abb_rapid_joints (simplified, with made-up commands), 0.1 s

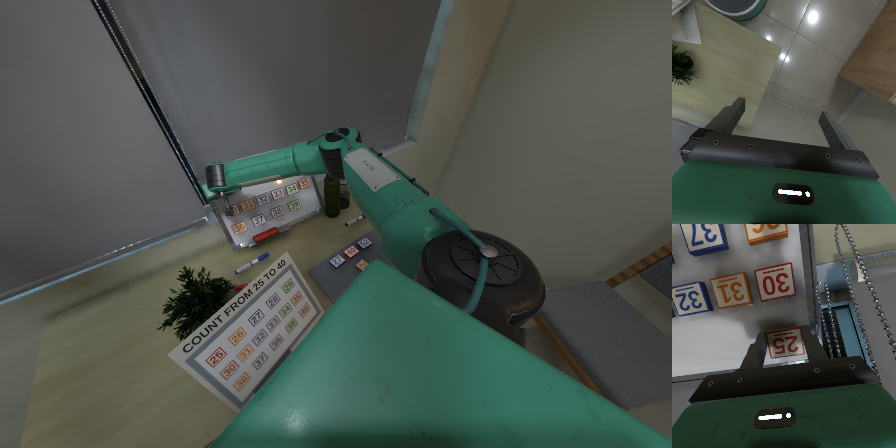R joints 85 34 -103 69 -133 51 -108, 858 -308 970, 68 -18 -71, 25 97 0, 51. L joints 154 66 -134 93 114 -105 21, 504 498 1304, 0 0 -100, 0 100 0, 110. Torso joints 695. Base. Head -50 45. Camera 108 -61 1488, 45 -54 -71, -77 -64 0
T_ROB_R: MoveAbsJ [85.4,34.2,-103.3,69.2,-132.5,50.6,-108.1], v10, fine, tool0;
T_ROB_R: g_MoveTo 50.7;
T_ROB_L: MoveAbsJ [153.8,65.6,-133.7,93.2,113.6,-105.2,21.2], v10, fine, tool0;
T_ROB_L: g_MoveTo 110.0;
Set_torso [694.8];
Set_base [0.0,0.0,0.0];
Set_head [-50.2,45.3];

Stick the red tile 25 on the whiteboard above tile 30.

T_ROB_R: MoveAbsJ [84.9,33.5,-103.3,67.5,-132.3,49.8,-108.7], v80, fine, tool0;
T_ROB_R: g_MoveTo 41.6;
